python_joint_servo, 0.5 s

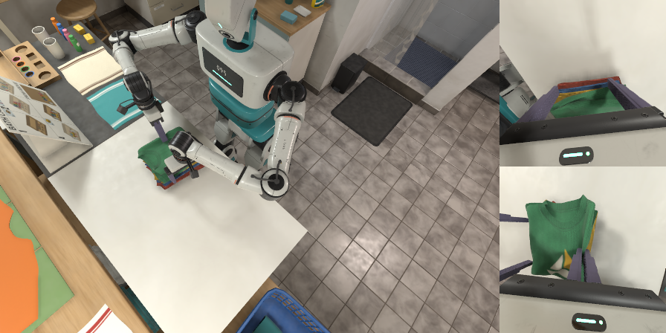R joints 73 41 -70 118 -96 89 84, 402 -93 92, 5 25 -97, -18 -95 -26, 6. L joints 79 34 -78 107 -93 91 153, 423 90 78, -2 -14 -99, 99 -14 0, 122. Torso joints 395. Base. Camera 590 511 980, -35 -26 -90, -70 71 7
right.servo_j([1.269, 0.724, -1.214, 2.057, -1.675, 1.547, 1.469])
right.gripper.move(0.006)
left.servo_j([1.387, 0.601, -1.364, 1.866, -1.624, 1.585, 2.673])
left.gripper.move(0.122)
torso.move(0.395)
base.move(0.000, 0.000, 0.000)

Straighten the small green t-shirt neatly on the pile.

right.servo_j([1.256, 0.760, -1.209, 2.075, -1.674, 1.539, 1.450])
right.gripper.move(0.046)
